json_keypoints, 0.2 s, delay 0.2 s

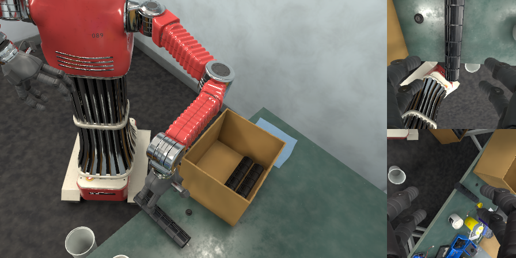R 422 0 352, 3 53 -85, 2 85 53, 82, tips 18 -51 147, 18 46 147, -18 46 147, -18 -46 147. L 615 309 164, 0 -2 -100, 73 -68 1, 84, tips 18 51 147, 18 -49 147, -18 -49 147, -18 49 147. Camera 991 291 959, -62 12 -77, 3 99 14
{"right": {"points": [418.4, -62.6, 453.7, 421.0, -42.8, 325.0, 423.0, 43.6, 378.4], "thumb": [18.4, -51.5, 147.0], "index": [18.4, 46.1, 147.0], "middle": [-18.4, 46.1, 147.0], "ring": [-18.4, -46.0, 147.0]}, "left": {"points": [614.9, 311.4, 283.7, 653.0, 274.0, 164.3, 576.8, 345.0, 163.2], "thumb": [18.4, 51.3, 146.9], "index": [18.4, -48.9, 146.9], "middle": [-18.4, -48.9, 146.9], "ring": [-18.4, 49.0, 146.8]}}

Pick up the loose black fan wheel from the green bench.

{"right": {"points": [429.4, -91.7, 382.7, 433.8, -32.3, 269.0, 435.5, 28.1, 337.1], "thumb": [18.4, -49.3, 147.1], "index": [18.4, 44.1, 147.0], "middle": [-18.4, 44.1, 147.0], "ring": [-18.4, -44.1, 147.0]}, "left": {"points": [626.3, 312.3, 220.9, 657.7, 282.9, 100.8, 594.5, 341.8, 101.0], "thumb": [18.4, 48.7, 146.9], "index": [18.4, -44.5, 146.8], "middle": [-18.4, -44.5, 146.8], "ring": [-18.4, 44.5, 146.8]}}
